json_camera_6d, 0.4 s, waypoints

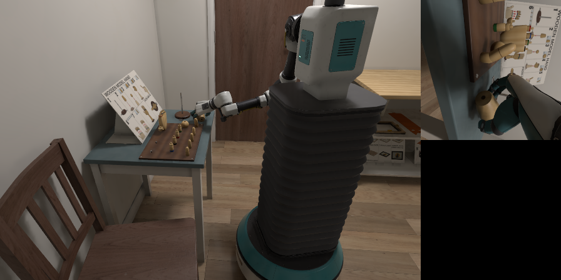R -59 -143 1488, -17 22 96, -97 14 -21, 55, tips 15 9 125, 24 79 125, 6 79 126, -10 40 66, -21 39 59. Base. Camera 1366, -2 -87 -50
{"arm": {"position": [-0.059, -0.143, 1.488], "rotation": [0.182, 0.965, -0.190, -0.968, 0.141, -0.208], "gripper": 0.055, "thumb": [0.015, 0.009, 0.125], "index": [0.024, 0.079, 0.125], "middle": [0.006, 0.079, 0.126], "ring": [-0.010, 0.040, 0.066], "little": [-0.021, 0.039, 0.059]}, "base": [0.000, 0.000, 0.000]}

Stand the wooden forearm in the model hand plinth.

{"arm": {"position": [-0.059, -0.143, 1.488], "rotation": [0.182, 0.965, -0.190, -0.968, 0.141, -0.208], "gripper": 0.042, "thumb": [0.015, 0.015, 0.125], "index": [0.024, 0.071, 0.125], "middle": [0.006, 0.070, 0.126], "ring": [-0.010, 0.040, 0.066], "little": [-0.021, 0.039, 0.059]}, "base": [0.000, 0.000, -0.001]}
